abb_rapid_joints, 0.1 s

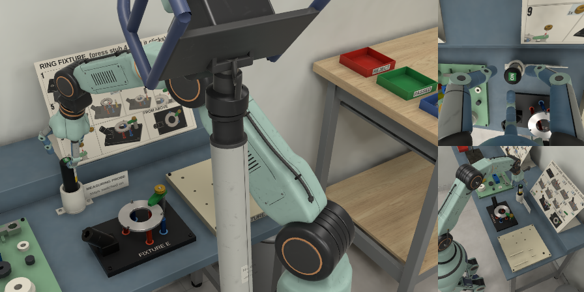R joints -25 34 73 -5 46 147, 608 275 165, 32 13 -94, -46 -85 -27, 56, tips 0 -36 147, 31 18 146, -31 18 146. Torso joints 276. Base. Camera -555 562 978, 69 -45 -57, -53 -85 2
MoveAbsJ [-24.7,33.9,73.2,-5.4,45.9,147.2], vmax, fine, tool0;
g_MoveTo 56.0;
Set_thumb [0.0,-36.0,146.9];
Set_index [31.0,18.2,146.4];
Set_middle [-31.3,17.9,146.4];
Set_torso [275.9];
Set_base [0.0,0.0,0.0];

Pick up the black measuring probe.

MoveAbsJ [-24.3,35.2,75.3,-5.0,42.1,147.0], vmax, fine, tool0;
g_MoveTo 56.2;
Set_thumb [0.0,-36.2,146.5];
Set_index [31.1,18.2,146.3];
Set_middle [-31.3,18.1,146.3];
Set_base [0.0,-0.1,0.0];
